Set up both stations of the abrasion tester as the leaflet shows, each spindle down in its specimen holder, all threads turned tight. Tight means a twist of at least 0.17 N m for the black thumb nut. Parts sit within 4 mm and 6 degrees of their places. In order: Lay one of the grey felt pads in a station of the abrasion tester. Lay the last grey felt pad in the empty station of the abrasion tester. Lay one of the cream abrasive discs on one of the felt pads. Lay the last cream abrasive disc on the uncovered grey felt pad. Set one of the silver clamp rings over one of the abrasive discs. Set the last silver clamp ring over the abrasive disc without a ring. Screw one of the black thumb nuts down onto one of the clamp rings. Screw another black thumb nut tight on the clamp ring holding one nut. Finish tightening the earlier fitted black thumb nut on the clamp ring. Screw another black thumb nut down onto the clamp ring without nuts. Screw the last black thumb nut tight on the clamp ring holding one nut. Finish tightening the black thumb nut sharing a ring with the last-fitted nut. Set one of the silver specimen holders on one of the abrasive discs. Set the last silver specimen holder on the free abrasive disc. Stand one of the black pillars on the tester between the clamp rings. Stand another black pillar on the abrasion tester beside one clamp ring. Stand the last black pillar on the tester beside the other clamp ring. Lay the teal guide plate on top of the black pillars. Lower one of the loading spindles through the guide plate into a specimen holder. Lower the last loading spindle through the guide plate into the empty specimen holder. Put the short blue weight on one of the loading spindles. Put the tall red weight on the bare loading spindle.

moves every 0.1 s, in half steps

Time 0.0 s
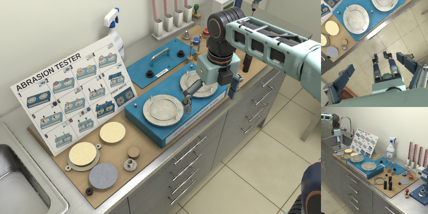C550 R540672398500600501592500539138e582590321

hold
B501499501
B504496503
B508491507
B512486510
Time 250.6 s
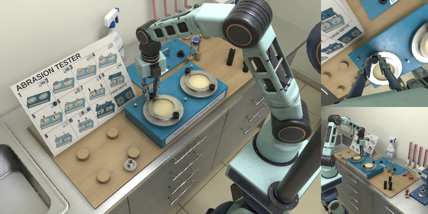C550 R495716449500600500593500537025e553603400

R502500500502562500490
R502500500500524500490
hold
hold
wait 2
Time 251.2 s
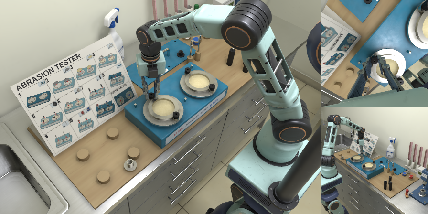C550 R495716449500600500598500519023e552604398

R500500500500542500500
R500500500500584498500
R500500500502600498504
R502500502502602500500e481510471
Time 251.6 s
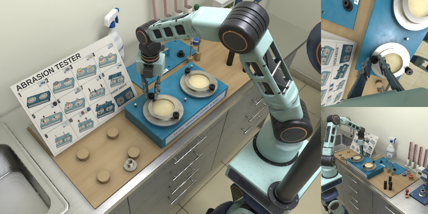C550 R495716449500600500596500472025e550605396

R502500500502604500490
R500500500500594498500
R500500500500560498500
R500500500500524500500
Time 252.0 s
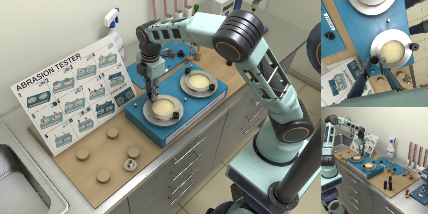C550 R495716449501600500561500421024e546607391

hold
hold
hold
hold
R500500500500544500500
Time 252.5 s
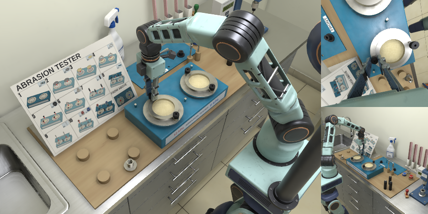C550 R495716449500600500557500418024e546607391

R500500500500586500500
R500500500502602500490
R500500500502604498490
R498500500500602500500
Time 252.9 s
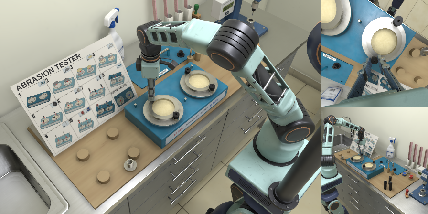C550 R495716449500600500487500401024e543609386

R498500502500596500500
R500500502502562500500
hold
hold
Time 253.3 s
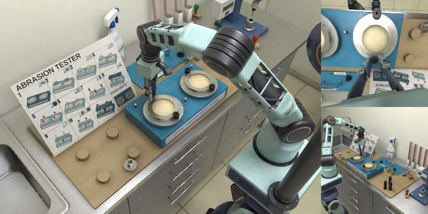C550 R495716449500600500452500412024e540612383

hold
R500500500500502500510
R500500500500502500509
hold
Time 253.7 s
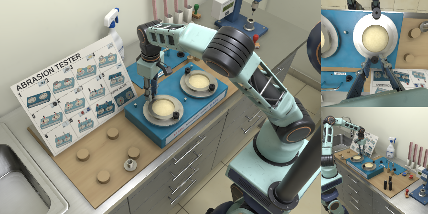C550 R495716449500600500452500413033e540612383

hold
hold
hold
R502502500500452500500
R502502500500406500500e515486521
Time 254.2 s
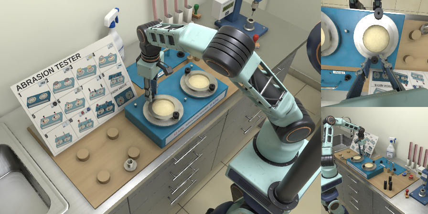C550 R495717449500600500464500407033e541611384

R500498502498392500500
R500498500498392500500
R500500500500390500500
R500500500500388500500
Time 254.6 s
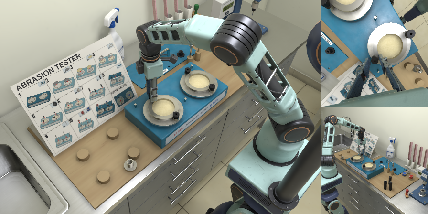C550 R495716449500600500544500410033e546607390

R500500500498390500500
R500500500498390502500
R500500500498390502500
R500500500500390500500
